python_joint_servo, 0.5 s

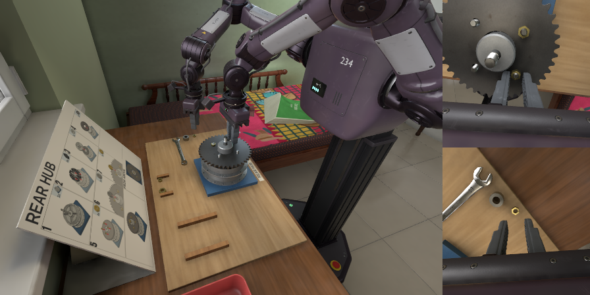R joints 121 54 -132 108 -69 12 -6, 459 -293 73, 0 0 -100, -55 -83 0, 24. L joints 131 -7 -120 101 -48 34 23, 387 -84 130, -1 0 -100, 7 -100 0, 18. Torso joints 665. Base. Camera 633 459 552, -28 -74 -61, -94 34 2
right.servo_j([2.114, 0.934, -2.308, 1.884, -1.204, 0.206, -0.112])
right.gripper.move(0.024)
left.servo_j([2.279, -0.116, -2.092, 1.762, -0.836, 0.586, 0.408])
left.gripper.move(0.018)
torso.move(0.665)
base.move(0.000, 0.000, 0.000)

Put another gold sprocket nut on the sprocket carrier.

right.servo_j([2.113, 0.935, -2.308, 1.885, -1.203, 0.205, -0.112])
left.servo_j([2.121, -0.064, -1.949, 1.710, -1.075, 0.486, 1.394])
